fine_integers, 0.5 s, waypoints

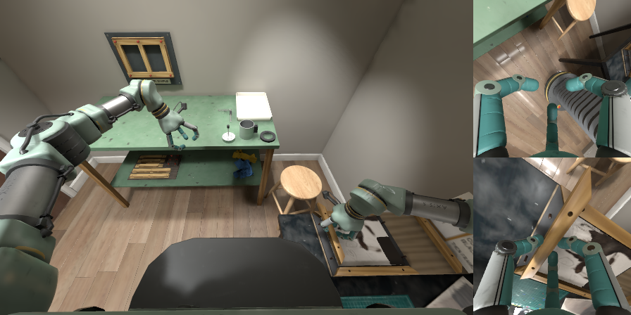R 325 -362 814, 0 0 -100, 1 -100 0, 24, tips 0 -24 147, 14 10 145, -16 11 145. L 630 195 975, -1 -42 -91, -1 -91 42, 46, tips 0 31 133, 27 -16 133, -27 -15 133. Base. Head 0 47. Camera 106 -2 1448, 68 0 -74, -1 -100 0
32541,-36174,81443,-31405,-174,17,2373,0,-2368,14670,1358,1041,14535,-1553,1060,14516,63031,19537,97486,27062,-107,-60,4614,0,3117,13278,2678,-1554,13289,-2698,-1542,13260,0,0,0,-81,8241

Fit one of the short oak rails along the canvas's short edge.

30036,-34537,80967,-31193,-171,299,901,0,-1844,14489,1087,643,14361,-1360,764,14413,63023,19549,97494,27067,-105,-58,4626,0,3089,13305,2685,-1569,13283,-2645,-1543,13282,1,3,-1,-96,8241
